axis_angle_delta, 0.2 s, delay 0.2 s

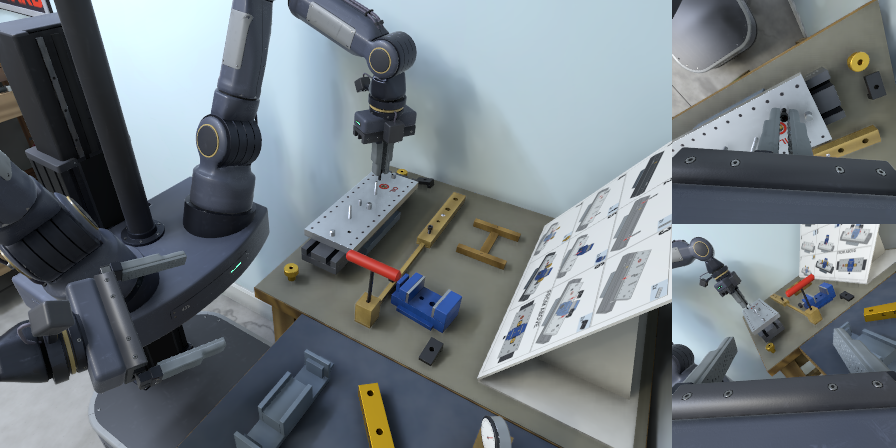R 395 -207 149, 34 93 -17, 83 -38 -40, 110. L 385 295 88, -1 0 -100, 56 83 0, 8. Base. Camera 729 -433 547, -42 68 -60, 84 54 2

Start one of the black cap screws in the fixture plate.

right position: 0.0 0.0 0.0; rotation: -0.13 -0.99 0.03 0.1
left position: 0.0 0.0 -0.9; gripper: 0.0
base: 0.0 0.0 0.0
